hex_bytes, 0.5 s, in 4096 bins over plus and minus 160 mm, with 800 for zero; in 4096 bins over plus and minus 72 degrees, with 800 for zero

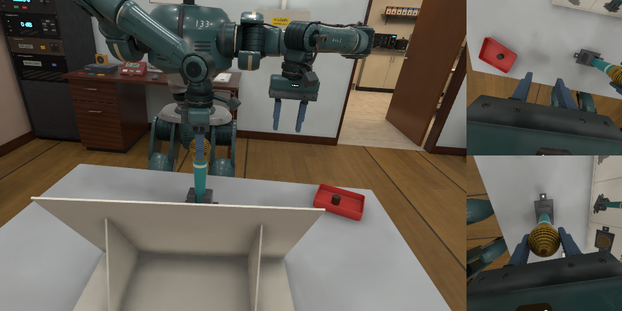R -69 312 643, 1 100 0, 6 0 -100, 54. L 150 236 653, -1 100 0, -100 -1 8, 46. Base. Camera 506, 2 45 89, 100 -5 0

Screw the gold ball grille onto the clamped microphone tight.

8027FD8007FF7FD7CB608800800800800800800953800800800
